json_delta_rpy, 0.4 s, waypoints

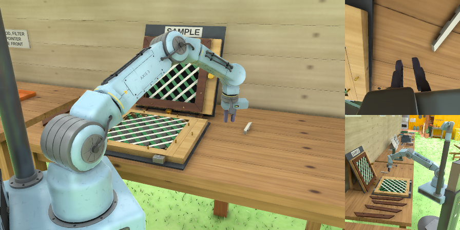R 703 221 73, 4 11 -99, 94 -35 0, 19. Base. Camera -24 -606 524, 45 81 -37, 87 -49 0

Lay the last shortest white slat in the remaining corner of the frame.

{"arm": {"position": {"x": 71.2, "y": 0.6, "z": -0.1}, "rotation": {"roll": 9.6, "pitch": -3.9, "yaw": -23.7}}, "base": {"forward": -0.1, "left": 0.1, "turn_left": 0.0}}
